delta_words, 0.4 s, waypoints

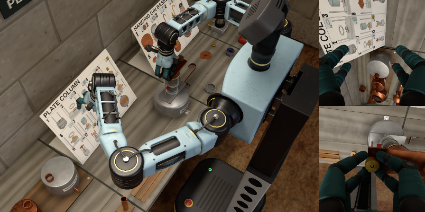R 30 1078 919, 0 100 0, 46 0 89, 12, tips 19 -14 131, 19 15 131, -19 14 131, -19 -15 131. L -244 1055 716, -32 94 14, 77 34 -54, 79, tips 19 48 131, 19 -47 131, -19 -48 131, -19 48 131. Base. Camera 1358, 0 82 58, 100 0 0

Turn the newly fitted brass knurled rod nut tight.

R up 1 away 1 ccw 25 open 1t500500500i500500500m500500500r500500500 L right 0 close 1t500500500i500500500m500500500r500500500
